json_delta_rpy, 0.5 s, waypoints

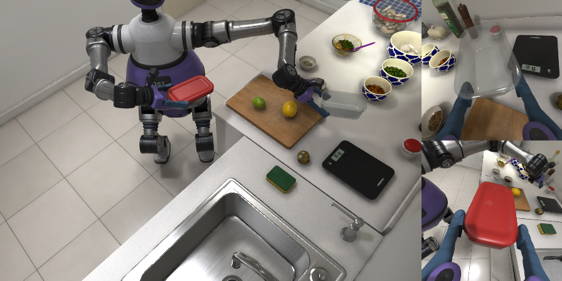R 491 143 250, -48 70 -53, 82 57 1, 97. L 468 700 141, 21 79 -58, 97 -25 0, 76. Camera 1290 312 1083, -58 -5 -81, 0 100 -6

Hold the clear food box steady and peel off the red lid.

{"right": {"position": {"x": -0.1, "y": 0.2, "z": 0.2}, "grip": 0.88}, "left": {"position": {"x": 12.3, "y": 114.5, "z": -27.3}, "rotation": {"roll": 0.4, "pitch": -0.2, "yaw": 0.7}, "grip": 0.50}}
